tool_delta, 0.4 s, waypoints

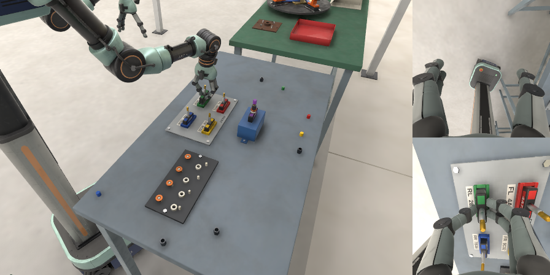R -11 637 907, -6 99 10, 90 10 -43, 13, tips 0 -15 145, 12 15 147, -12 15 146. L -354 519 1250, 0 100 0, 87 0 -50, 126, tips 0 75 145, 12 -74 147, -12 -74 147. Base. Camera 1512, 0 70 71, 100 0 0

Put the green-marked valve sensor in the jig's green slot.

R498502503499500500487t500512495i500490497m500490496 L500500500
